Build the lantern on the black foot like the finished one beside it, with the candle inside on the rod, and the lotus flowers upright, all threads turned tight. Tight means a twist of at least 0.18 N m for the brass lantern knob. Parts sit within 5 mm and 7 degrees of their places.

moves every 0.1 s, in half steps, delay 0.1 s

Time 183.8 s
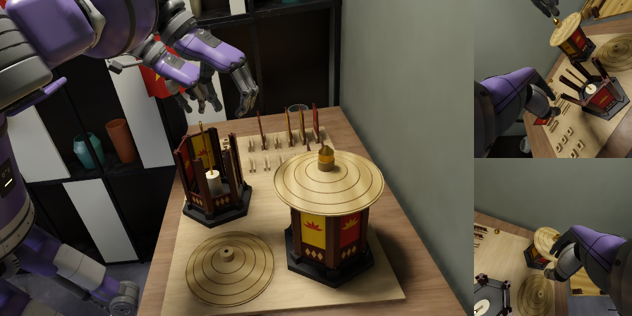C533 R486560387500600500594500466034t515522624i521572625m504571625r488572622e437514324 L461578435508598519407500538008t515470625i515437626m506456574r490460566e407528503

L589454549480534511500
L590458538482532510500
L581464529486528509500
L561474520489520506500
L535488510495512504500
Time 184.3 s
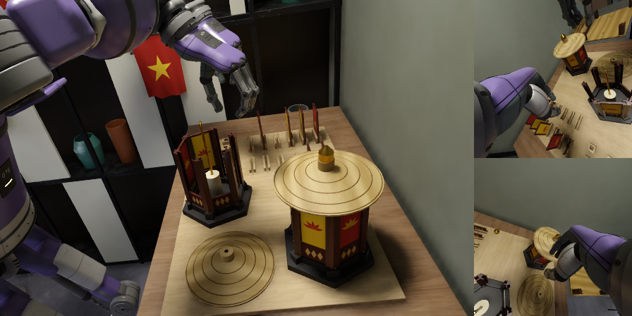C533 R487560387500600500594500466034t515522624i521572625m504571625r488572622e437514324 L484567446501600501422500562008t515470625i515437626m506456574r490460566e406529504

L514494506
Le503490497
L500500500
hold
B501500500
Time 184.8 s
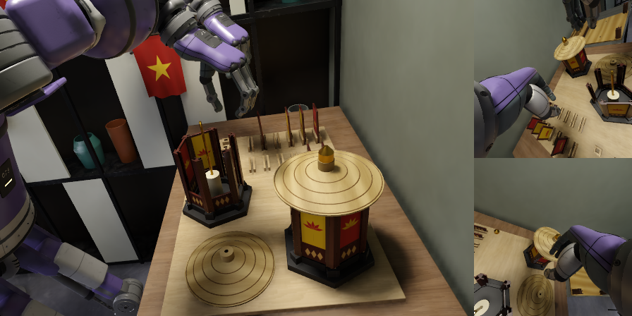C533 R486560387500600500594500466034t515522624i521572625m504571625r488572622e437514324 L486566446500600500423500564008t515470625i515437626m506456574r490460566e407528503

B510500500
B525501501
B538502501
B542502502
B535502501
